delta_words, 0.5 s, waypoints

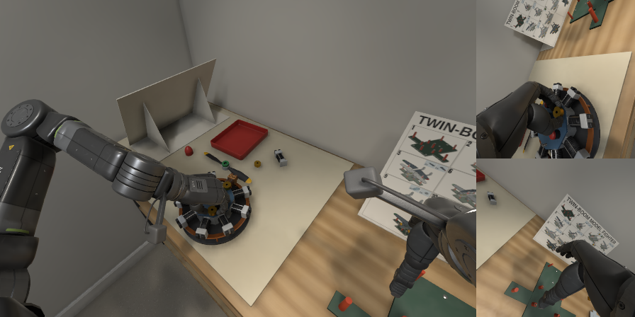R 221 324 131, 0 100 0, 67 0 74, 96, tips 15 -12 123, 21 106 124, 4 106 125, -13 107 122, -28 104 102. L -103 460 309, -6 97 23, -97 -1 -22, 16, tips 13 -31 124, 24 -63 125, 6 -62 125, -9 -41 57, -22 -41 52. Base. Camera 1398, -5 68 73, 100 8 0

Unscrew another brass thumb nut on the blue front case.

R right 1 near 1 L right 3 up 2 tipaway 1 ccw 30 open 4t500501500i500498500m500498500r500500501l500500500
